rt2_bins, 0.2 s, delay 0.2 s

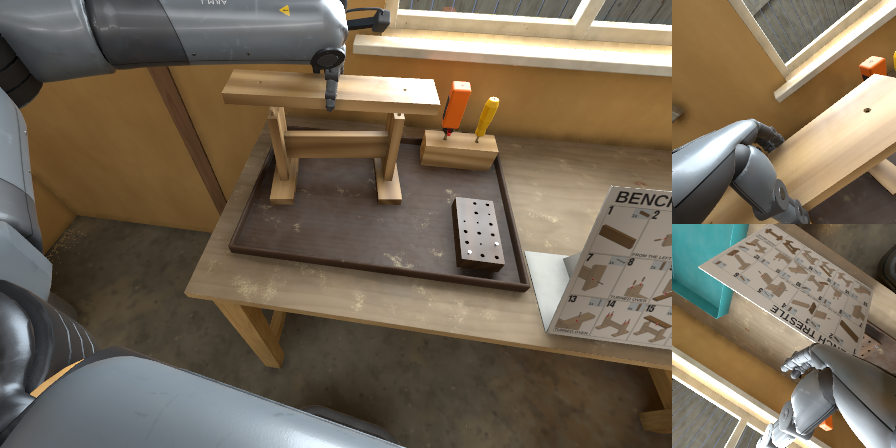R 616 -426 1238, 100 3 0, 0 0 -100, 90, tips 17 -7 124, 28 99 125, 6 100 124, -17 101 121. L 659 189 1141, 0 1 -100, -97 -24 0, 83, tips 16 4 124, 28 -96 125, 6 -97 125, -17 -97 121. Base. Camera 122 21 1460, 57 17 -80, 29 -96 0

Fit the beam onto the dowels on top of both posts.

0 128 128 128 128 128 128 15 128 128 128 128 128 128 128 128 128 128 128 128 157 133 125 128 128 132 72 128 128 128 128 128 128 128 128 128 128 128 128 128 128 128
